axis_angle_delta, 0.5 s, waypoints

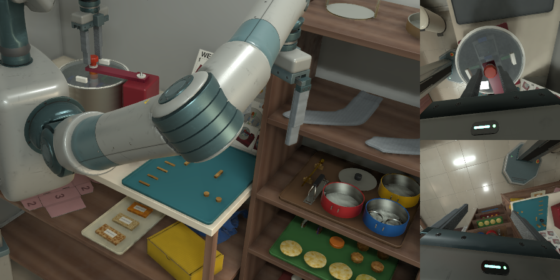R 400 -450 496, 0 0 -100, 0 100 0, 128. L 428 425 295, 0 0 -100, 91 41 0, 47. Base. Camera -260 -1080 1012, 54 66 -53, 80 -60 7

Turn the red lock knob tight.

right position: 0.0 -0.1 0.0
left position: 0.0 0.0 0.0; rotation: 0.00 0.17 0.98 0.3; gripper: 1.9
base: 0.0 0.1 0.0
